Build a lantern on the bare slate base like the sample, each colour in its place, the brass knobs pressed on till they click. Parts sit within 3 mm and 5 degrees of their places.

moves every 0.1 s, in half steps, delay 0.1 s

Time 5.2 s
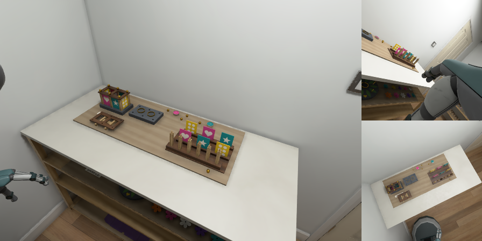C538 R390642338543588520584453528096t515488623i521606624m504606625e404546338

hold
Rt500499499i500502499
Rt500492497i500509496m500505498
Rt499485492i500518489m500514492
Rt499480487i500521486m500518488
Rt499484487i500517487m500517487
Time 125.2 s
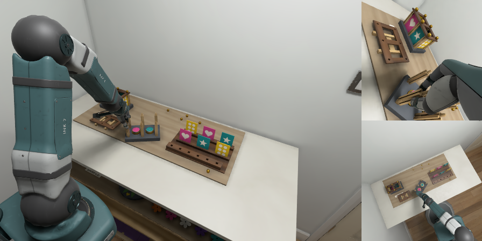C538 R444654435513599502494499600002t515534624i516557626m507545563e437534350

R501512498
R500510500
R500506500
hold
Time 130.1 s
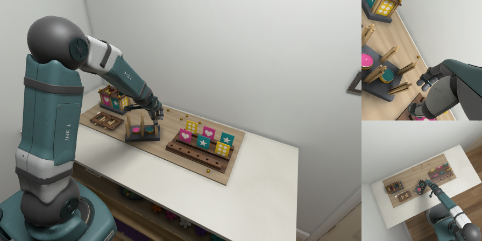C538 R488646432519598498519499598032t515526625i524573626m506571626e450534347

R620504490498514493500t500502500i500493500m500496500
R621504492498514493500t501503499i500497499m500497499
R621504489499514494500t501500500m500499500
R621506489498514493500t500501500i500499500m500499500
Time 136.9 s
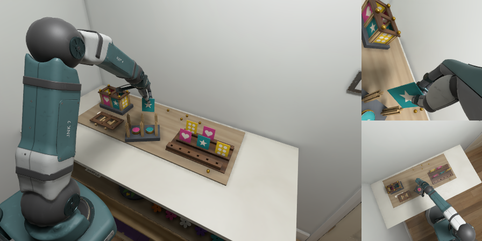C538 R469632455523597507498493600000t515538624i524552625m506552625e443534351

hold
R498500496504494495500
R496502492509490489500
R493502489510488485500
R495502491508488486500
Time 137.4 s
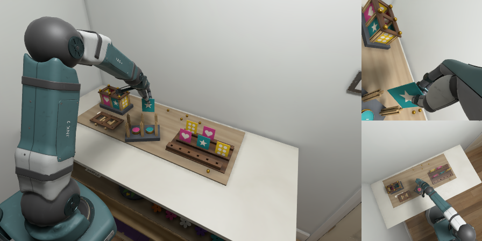C538 R468632455527595512493489599000t515538624i524552625m506552625e442533349

R497502495505492491500
R498504499
R500508500
R500514500
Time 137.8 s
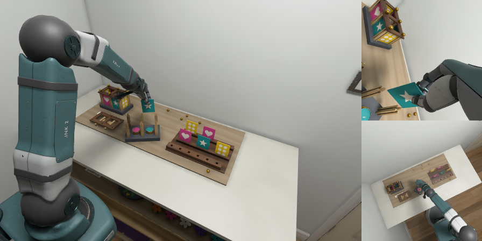C538 R468632454532593516488487598000t515538624i524552625m506552625e442533348

R500518500
R500518500
R500512500
R500508500
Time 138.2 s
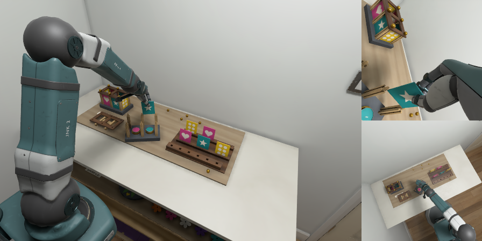C538 R468636454531594516488487598000t515538624i524552625m506552625e442534350

R498504499
R496502499
R496502499
R497504500
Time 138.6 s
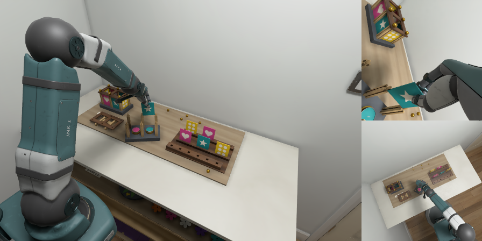C538 R467637454531594516488487598000t515538624i524552625m506552625e442534351

R500510500
R502514501
R501510498501500498500t501509497i498495497
hold
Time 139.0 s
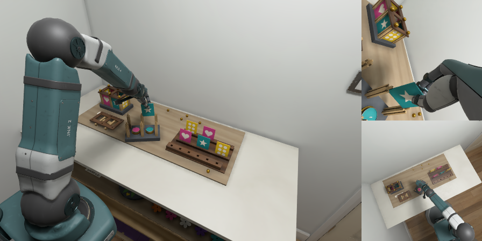C538 R467638454531594516488487598000t515538624i524552625m506552625e442535352

hold
R500500500
R500502503
R502512504496500502500
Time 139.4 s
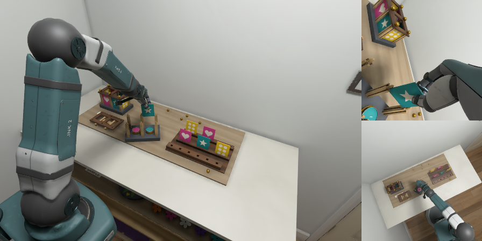C538 R468639454532593517487486598000t515539624i523552625m506552625e442535352

R503526505490500503500
R504532508489500501500
R502534507490500503500
R502542504
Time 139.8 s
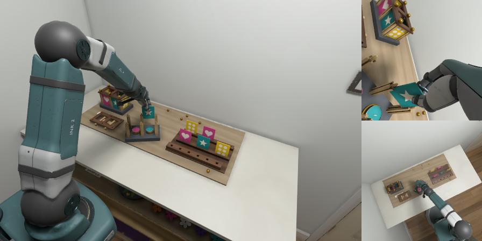C538 R468644455531595511488492599000t515539624i523552625m506552625e444538357

R502552501497500500500
R500554500
R500548500
R498530499
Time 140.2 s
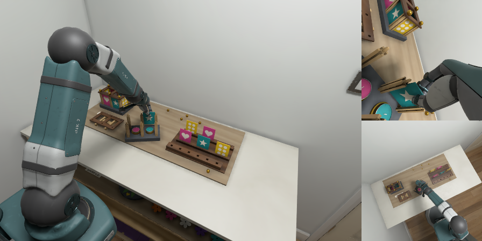C538 R468654455530595509488494599000t515539624i523552625m506552625e445542363

hold
hold
hold
Rt501507498i499497499m500497499
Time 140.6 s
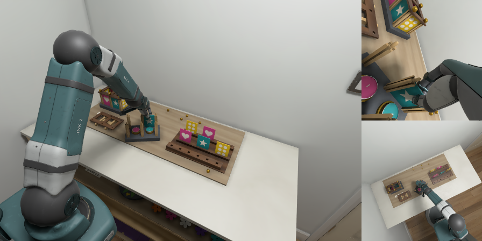C538 R468657455530595510488494599000t515538624i523552625m507552625e445543364

Rt500502500i500499500m500499500
Rt500499500i500501500m500501500
Rt500497500i500503500m500503500
Rt500495500i500505500m500505500
Rt500492500i500509500m500510500
Rt500495500
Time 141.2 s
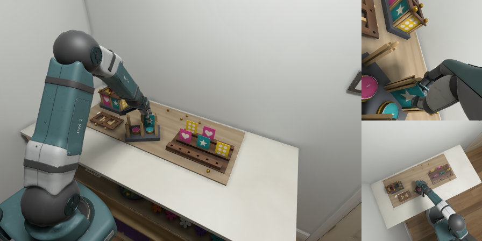C538 R468657455530595509488494599007t515534624i523556625m507556625e445543364

hold
hold
hold
Ri501501500
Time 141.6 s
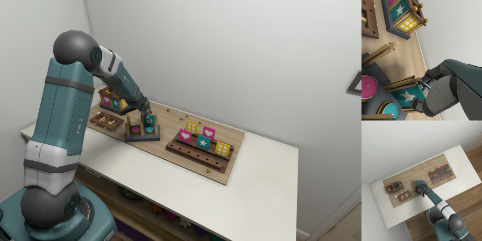C538 R468657455530595509488494599017t515530624i523562625m507563625e445543364

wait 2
R500480500
R503460500t500499500i500502500m500501500
R511444499500502500500
R525444494499506502500m500501500
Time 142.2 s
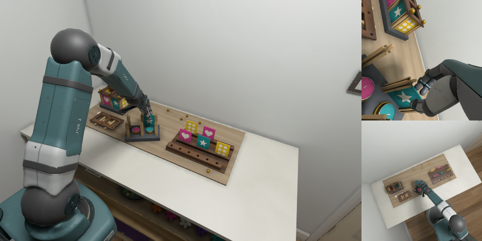C538 R468652455530595509488494599019t515530624i524564625m507564625e445540360

R556452488498514503500t500499500
R586466481498520503500
R605486476498524503500
R611502476498526503500
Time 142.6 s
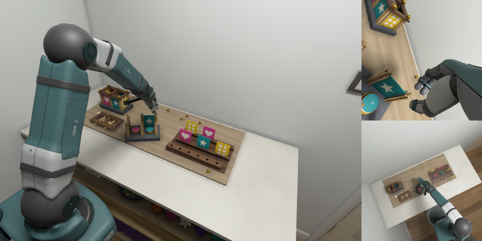C538 R481643452529596505499495600021t515529624i524565625m507565625e449538356

R614512475498526503500
R615516474498524503500
R615518474499524504500
R615518474499524504500
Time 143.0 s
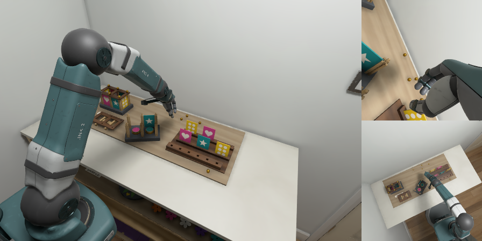C538 R504645447526597498517497599021t515529624i524565625m507565625e458542357

R614518473499524504500
R614518473499522504500
R614518473499522504500
R611518473500520503500
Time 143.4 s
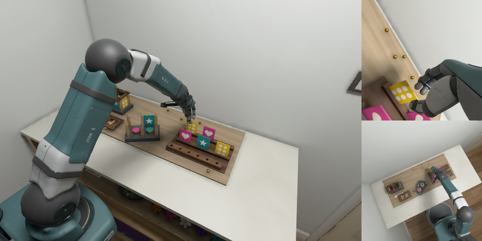C538 R524649443522597494531499595021t515529624i524565625m507565625e465546359

R594514478500518503500
R571510482500514503500
R540506488
R517502495
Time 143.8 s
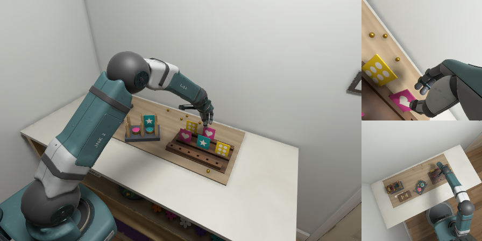C538 R543652438519598491544500590021t515529624i524565625m507565625e474552360

hold
hold
R500516500
R500532500498498499500
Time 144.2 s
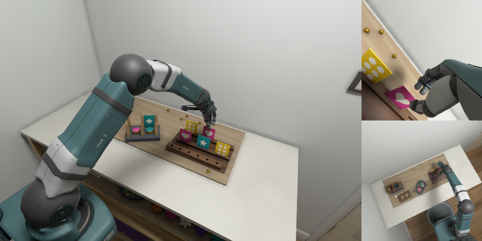C538 R545652438519598491545500590021t515529624i524565625m507565625e476554360

R500540500
R500532500
R500520500
hold
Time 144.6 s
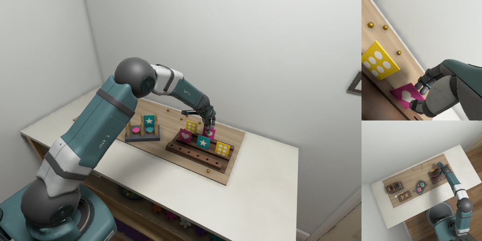C538 R545659438519598490544501590021t515529624i524565625m507565625e477556362

R500500500
Rt500505500i500497500m500495500
hold
Rt500505500i500497500m500495500
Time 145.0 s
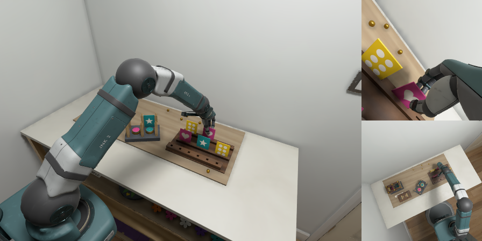C538 R545660438519598490544501590019t515530624i524564625m507563625e477557362

Rt500504500i500496500m500495500
Rt500504500m500495500
Rt500504500i500496500m500495500
Rt500504500i500496500m500494500
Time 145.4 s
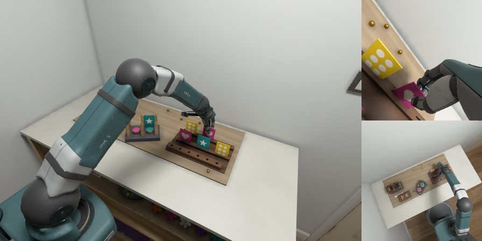C538 R545660438519598490544501590007t515536624i524560625m507557625e477557362

Rt500504500i500496500
Rt500499500i500496501m500499500
Ri500496500
Rt500502499i499496500m499498499
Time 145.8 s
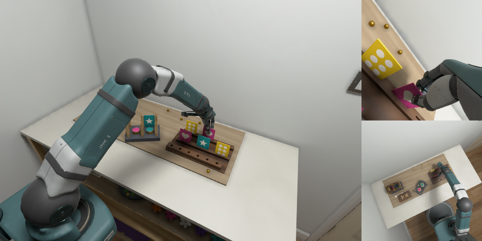C538 R545660438519598490544500590001t515538625i524555626m507553626e477557362

Rt500507498i499499499m499496498
Rt501511497i499498498m499495497
Rt501513496i499497498m500494497
hold
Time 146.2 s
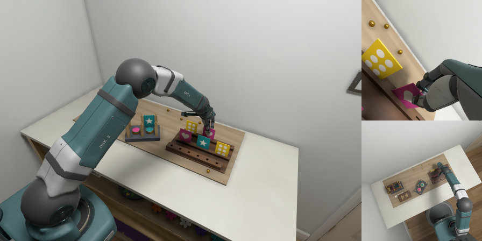C538 R545660438519598490544501590000t515539624i524553625m506552626e477557362

Rt501510497
hold
hold
R500482500
R501464498
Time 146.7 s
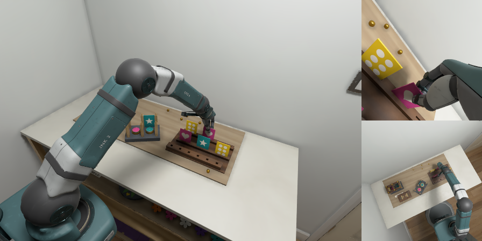C538 R545660438519598490544501590000t515540624i524553625m507552626e477556362

R506450492503504500500
R515446484504508501500
R528434474504512501500
R541424461506516502500
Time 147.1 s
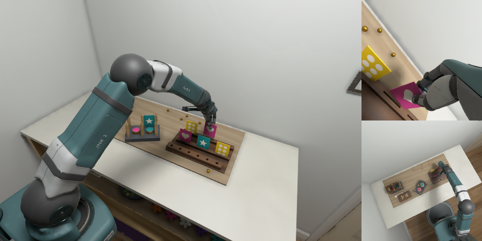C538 R546651436519598491546499589000t515540624i524553625m507552626e476552359

R549420454509520502500
R546424455509520502500
R540438463507516501500
R531452471506512499500
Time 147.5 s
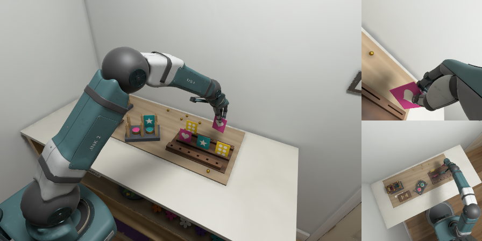C538 R555635428517598494557495582000t516540624i524553625m507552626e474546351

R518476484
R509490492
hold
hold
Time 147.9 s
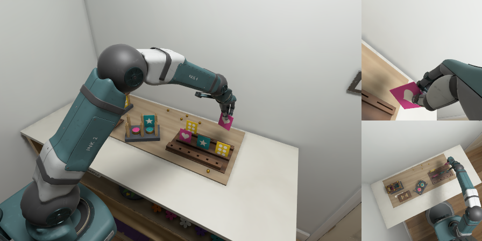C538 R559629424517598496562493578000t516540624i524553625m507552626e474544348

B500500501
B500500510
B500500526
R496500502 B500500545
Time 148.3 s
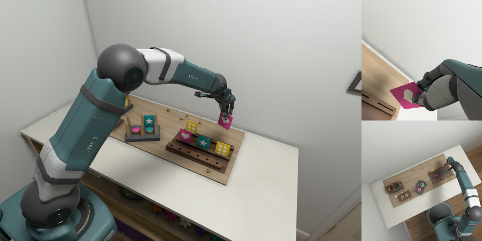C538 R556629428517598496559493580000t516540624i524553625m507552626e473544350

R496500502 B500500559
R499500502 B500500566
R500500500t499510496 B500500566
B500500560
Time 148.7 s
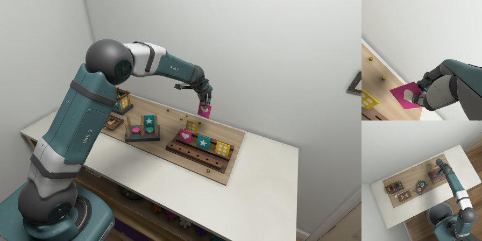C538 R534629447517598499546493589000t515540624i524553625m507552626e465544356

B500500548
B500500531
R503500500 B500500515
R503500500 B497500512
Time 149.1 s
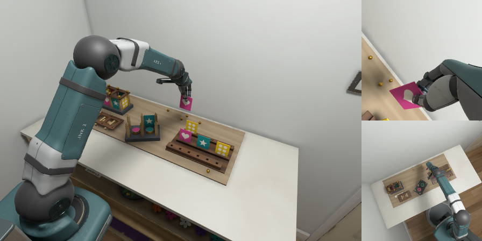C538 R514629460518598501534493594000t515540624i524553625m507552626e457544361

B492500524
B487500542
R496498499 B484499558
B482499567
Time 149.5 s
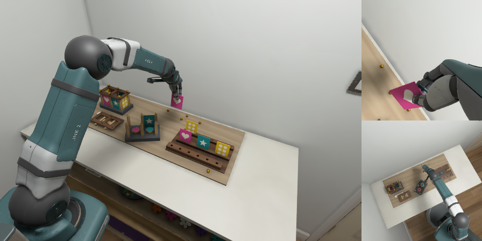C538 R500629463517598502527493596000t515540624i524553625m507552626e452544360

R497500500 B480499571
B480499569
B482499564
R502500501 B485499553
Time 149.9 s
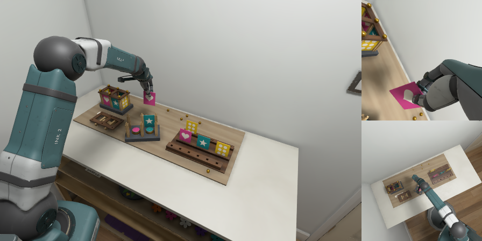C538 R464629467516598506507493600000t515540624i524553625m507552626e439544356

B490499537
R503500500 B495500519
R503500500
R503502502
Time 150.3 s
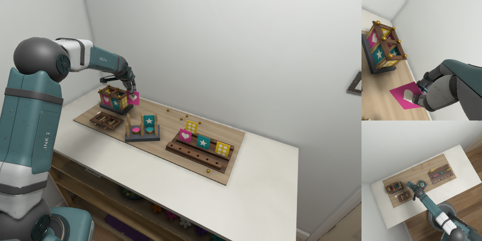C538 R448629466516598507497493600000t515540624i524553625m507552626e431544353

hold
hold
hold
R502496484499494494500
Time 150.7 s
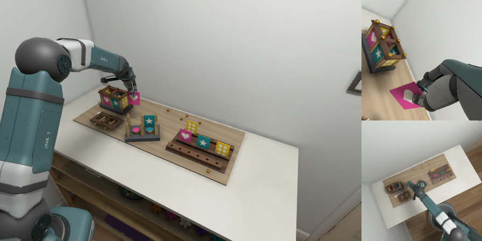C538 R449629466516598507498493600000t515540624i524553625m507552626e431544353

R503492467499488489500
R503488451498484486500
R502490446497484485500
R502500453497484485500
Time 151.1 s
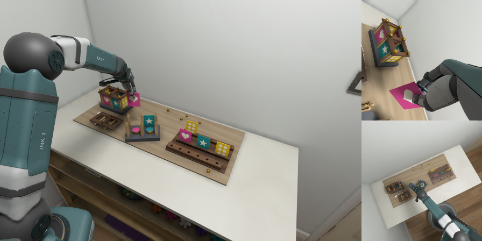C538 R450627458524597508487495599000t515540624i524553625m507552626e430539346

R502510466499488489500
R502522481
R501526493498498499500
R500518500
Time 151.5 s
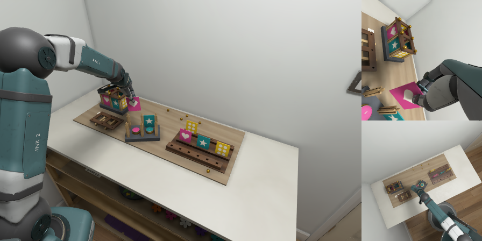C538 R450630453529595510482496598000t515540624i524553625m507552626e430537344

R500506500
hold
hold
R498502499502500501500
